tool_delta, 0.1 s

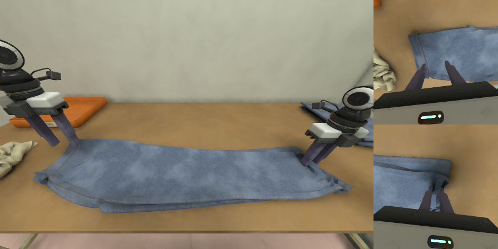R 460 384 302, 0 100 0, 100 0 0, 21. L -414 290 312, 0 100 0, 100 0 0, 61. Base. Head 0 35. Camera 1203, 0 57 82, 100 0 0

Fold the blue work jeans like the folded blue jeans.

R500501503500500500499 L500500500 B500500500
